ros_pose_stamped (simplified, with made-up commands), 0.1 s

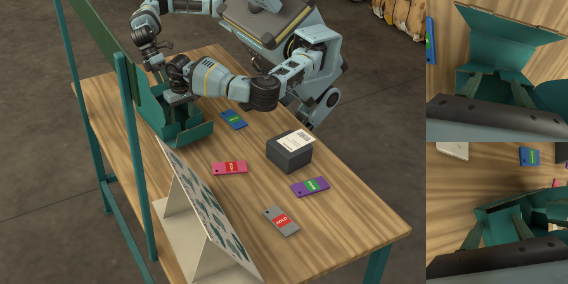R 502 -108 84, -10 56 -82, -2 83 56, 62. L 552 118 90, 1 0 -100, 100 1 1, 65. Base. Camera 1189 1409 1172, -39 -66 -64, -85 53 -3
right_pose: {position: {x: 0.5019, y: -0.1080, z: 0.0839}, orientation: {x: 0.023, y: -0.954, z: -0.295, w: 0.044}}
right_gripper: {position: 0.0617}
left_pose: {position: {x: 0.5520, y: 0.1178, z: 0.0897}, orientation: {x: 0.702, y: 0.712, z: 0.003, w: 0.006}}
left_gripper: {position: 0.0645}
base: {forward: 0.0000, left: 0.0000, turn_left: 0.000}

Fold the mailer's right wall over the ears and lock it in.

right_pose: {position: {x: 0.5040, y: -0.1047, z: 0.0777}, orientation: {x: 0.024, y: -0.973, z: -0.220, w: 0.062}}
left_pose: {position: {x: 0.5508, y: 0.1194, z: 0.0728}, orientation: {x: 0.702, y: 0.712, z: 0.001, w: 0.000}}
left_gripper: {position: 0.0662}
base: {forward: 0.0001, left: 0.0000, turn_left: 0.000}
